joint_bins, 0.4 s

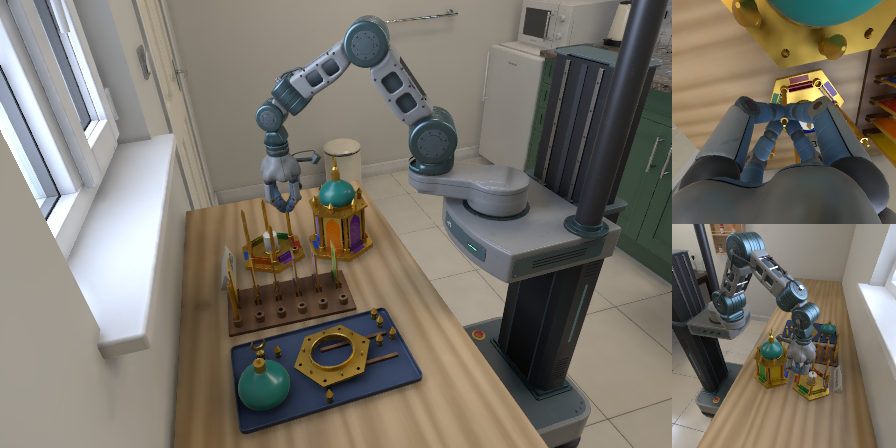R joints 40 -15 27 104 0 49 -56, 543 -266 130, 0 0 -100, 85 52 0, 2, tips 0 -10 155, 11 0 156, 0 11 156, -10 0 156. Torso joints 582. Base. Camera 664 800 730, -20 -82 -54, -96 28 -7

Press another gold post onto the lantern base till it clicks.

128 128 127 129 128 128 128 9 128 98 151 169 128 169 128 170 170 87 128 170 128 128 128 128
